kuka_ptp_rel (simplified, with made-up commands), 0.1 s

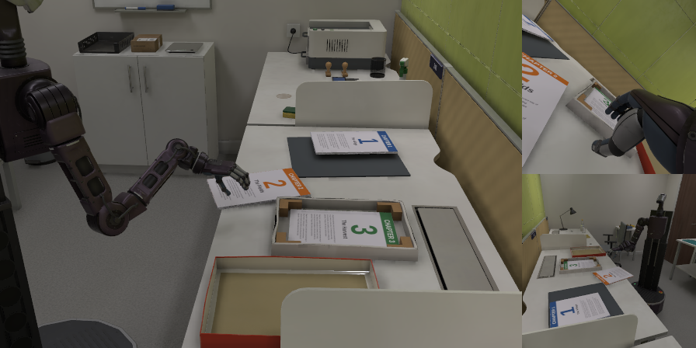R joints 7 15 -4 114 -32 -77 47, 503 -313 99, 32 -32 -89, 64 -63 45, 47, tips 13 9 104, 18 69 105, 3 69 105, -11 69 102, -23 71 91. Torso joints 643. Base. Camera -371 -1447 812, 59 69 -42, 76 -65 -1

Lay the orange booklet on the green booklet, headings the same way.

PTP_REL {A1 -1.17, A2 -1.13, A3 -1.35, A4 0.43, A5 -2.59, A6 1.81, A7 1.16}
GRIP(43.9)
SET_thumb({thumb_x 0.0, thumb_y 2.9, thumb_z 0.0})
SET_index({index_x 0.0, index_y -2.5, index_z 0.2})
SET_middle({middle_x 0.0, middle_y -2.5, middle_z 0.0})
SET_ring({ring_x 0.0, ring_y -2.3, ring_z 0.2})
SET_little({little_x -0.1, little_y -3.0, little_z 0.0})
